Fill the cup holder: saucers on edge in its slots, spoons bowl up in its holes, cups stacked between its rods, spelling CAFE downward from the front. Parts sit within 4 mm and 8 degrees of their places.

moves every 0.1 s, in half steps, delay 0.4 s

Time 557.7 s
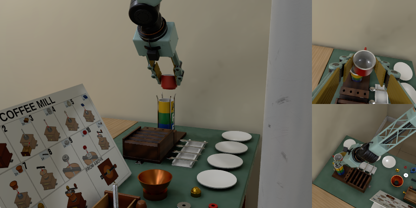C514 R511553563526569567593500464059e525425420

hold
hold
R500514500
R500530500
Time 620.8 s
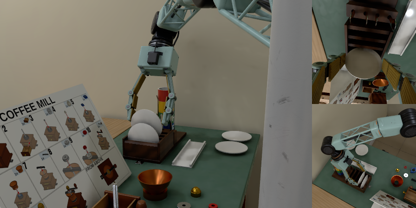C514 R494581527481586452593500464106e537482456

R500508496539500486500
R498506496535502486514
R498502496523500490500
R500500500
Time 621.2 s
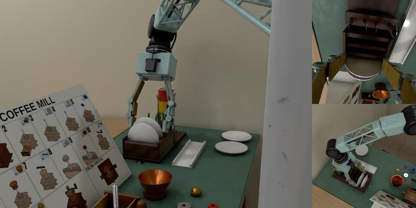C514 R494586527487594468593500463106e534464449

hold
hold
hold
hold
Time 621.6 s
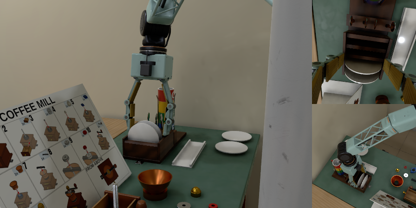C514 R494588526493598483593500463120e531450440

hold
R500464500514496503500
R500430500529492505506
R508404495537488506500
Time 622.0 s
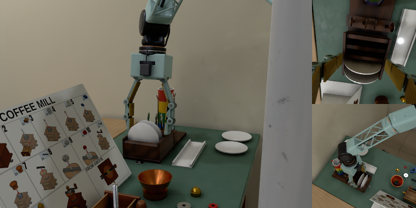C514 R494587527493598483593500463120e531450440

R516420494537488504500
R540450482534488502500
R567470469536488500500
R586492461536488498500
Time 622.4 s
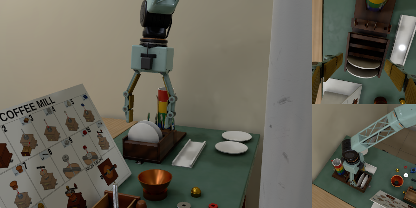C514 R494576527491600499595508469120e533433430

R592500458536488496500
R595504462534490494500
R595510470534490495500
R597518482533492493500
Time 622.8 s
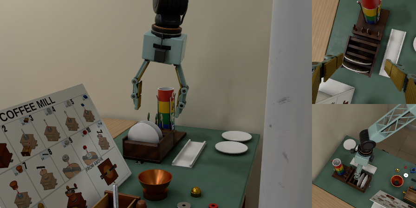C514 R506569521488597523597516481123e542413414

R602526493533492491500
R599536508533494489500
R611544523531494489500
R606548535531498489500
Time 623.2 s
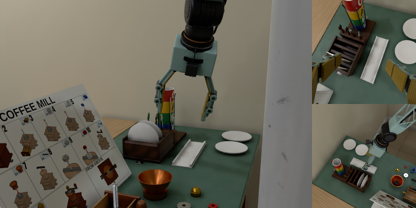C514 R526571515489588547598517492126e551403406

R593552543531498487500
R589554545531502487500
R585556543529502487500
R566554533523500490500
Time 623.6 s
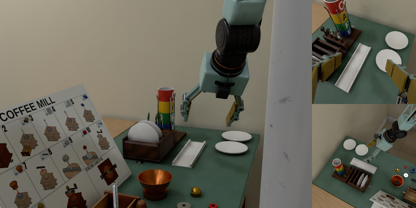C514 R546579518491576565599512501126e560408413

R541550524517500490500
R517540512511502493500
R507528507508502495500
R502516504
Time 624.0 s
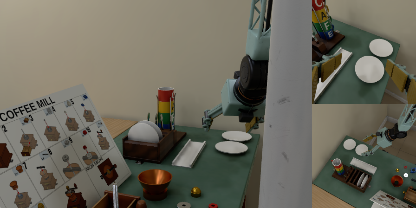C514 R563590526495563577600504504126e568423428

R500506502
hold
hold
R500524500
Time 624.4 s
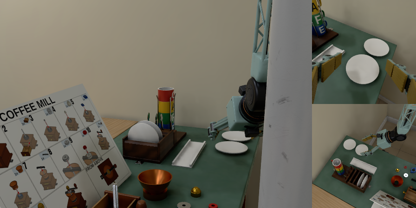C514 R566596528497559581600500504127e569431434

R500544500
R500548502
R500532500
R500516498
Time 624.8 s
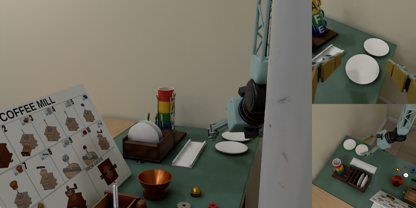C514 R565597528497559581600500503126e569432435

hold
hold
R500500500500500500473
hold
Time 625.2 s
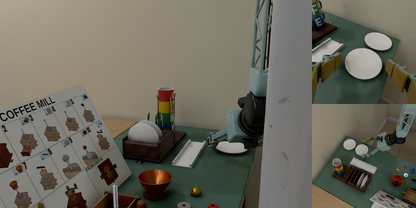C514 R565605528497559581600500503126e568439440

hold
hold
hold
hold
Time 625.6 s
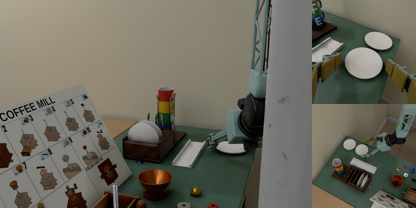C514 R565605528497559581600500503120e568439440

hold
R500500500500500500490
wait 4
R494474501494502503500
R486450501486504505500
R472436501477508508500
R462440502469510511500
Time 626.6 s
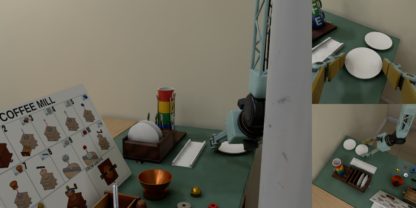C514 R565605528497559581600500503107e568439440

R454446501463510512500
R454450499463510514500
R452456501463510514500
R452458501465512514500
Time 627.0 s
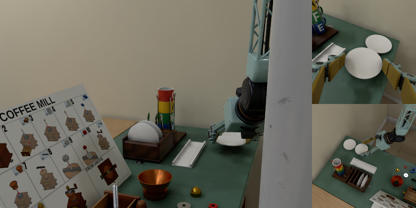C514 R562596528497566575600505499107e565424429

R454458501465512514500
R452458503465510514500
R444460504465510512500
R444466504465510510500
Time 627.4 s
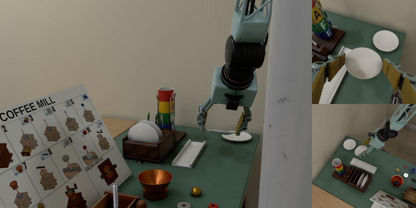C514 R552586528496583556599512489107e561414419

R446472506465510512500
R444476506465508514500
R440480506465506512500
R438482506465506512500
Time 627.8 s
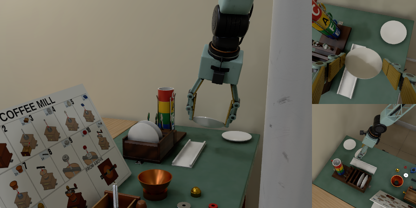C514 R542577528493594534596516476107e558414418

R432486507463506510500
R430492507463504510500
R425498510461502508500
R421502510463500508500
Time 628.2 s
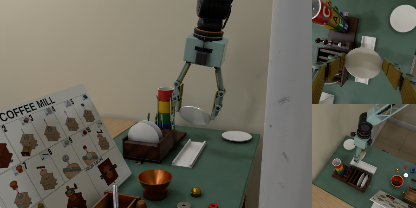C514 R530571529488599510593515466107e555422426

R423504510465498508500
R429506509468496505500
R435510509472496505500
R444520506474496505500
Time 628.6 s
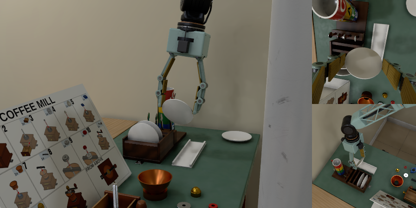C514 R515568530483597484591509460107e548441439

R456530505478496504500
R476532502484498504500
R492528501490500501500
R500518500
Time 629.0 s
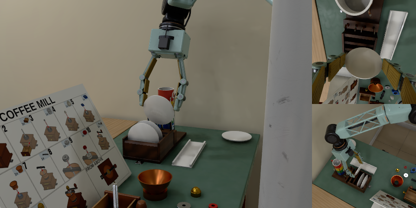C514 R501568532483592464592503462107e540467451

R500510502
hold
hold
hold
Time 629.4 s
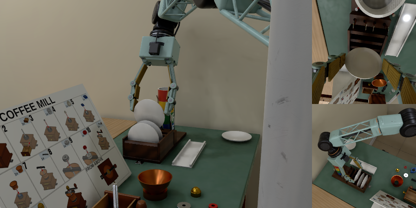C514 R496573532483588455593500463107e538481456

hold
R500514500
R502530502498500500500
R505544510
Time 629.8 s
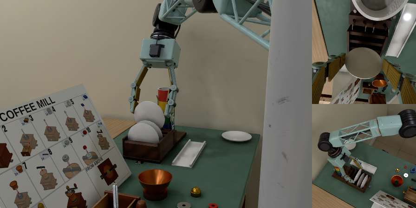C514 R496574532482588455593500463107e538482456

R508544517500500500500
R505534514512500497500
R500526504521500492500
R498512496531500489500
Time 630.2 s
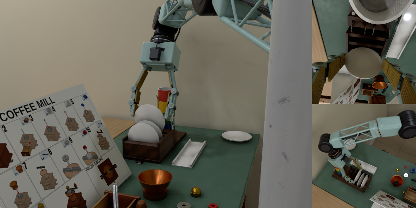C514 R496579533482587454593499463107e538486457

R498512498535500486500
R500506496535500486500
R500508498533500487513
R500502496523500490500
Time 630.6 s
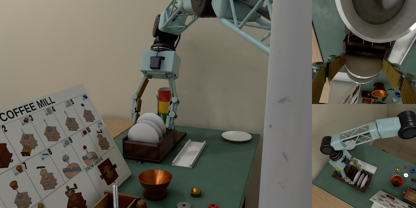C514 R497586534485592463593500463107e537477454

hold
R500500502504500498500
hold
hold
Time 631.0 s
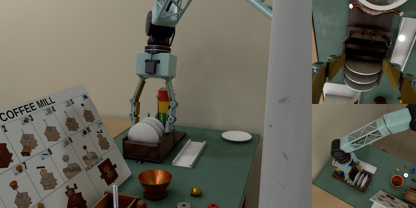C514 R497587533492598482593500463111e533457445

hold
hold
R500466500512496503500
R500430500524492503506
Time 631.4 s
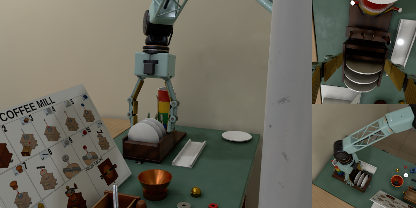C514 R497587533493598484593500463120e533455444

R507408493533488505500
R516422494535488504500
R541448484534488502500
R567468469534488500500
R588490459534488498500
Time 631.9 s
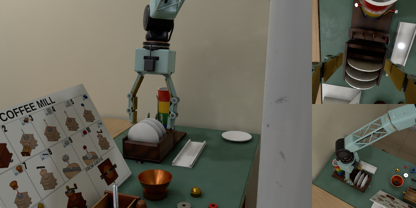C514 R497578533492599494594506467120e535439435

R596500458536490496500
R599502464536490494500
R600508474535490492500
R604518491533492493500
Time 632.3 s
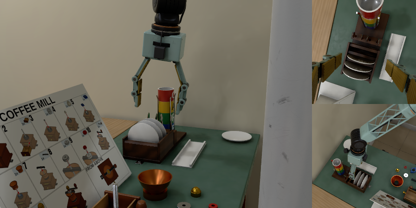C514 R507569529489598518596515478126e543417419

R604524511533494491500
R600532536529496491500
R592536553527498491500
R601540566525500491500
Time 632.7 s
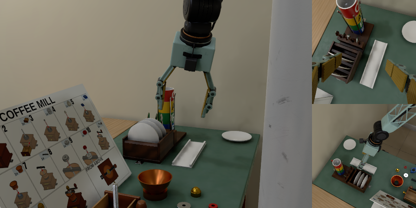C514 R527570522489590542598516490126e553406409

R590538571525502491500
R580538574527502491500
R582538574527502491500
R580540574529502489500
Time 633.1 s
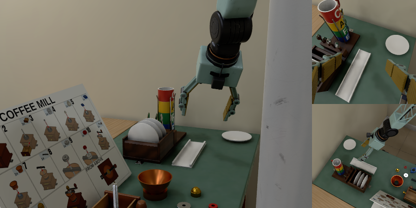C514 R547576530492580560599512496126e562411417

R578540574529504489500
R567542563527504489500
R547544543521502492500
R527540525515500492500
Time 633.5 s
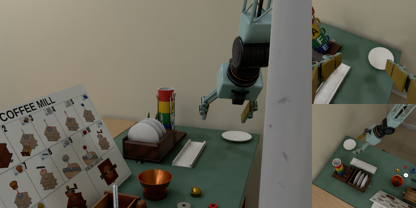C514 R564584544496569573600508498126e570424429

R509532513510500495500
R501520506
R498508502
hold
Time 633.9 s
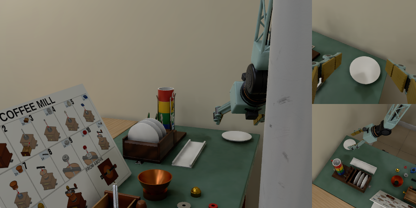C514 R576592555500557582600502499126e575437439

hold
hold
hold
R500524500
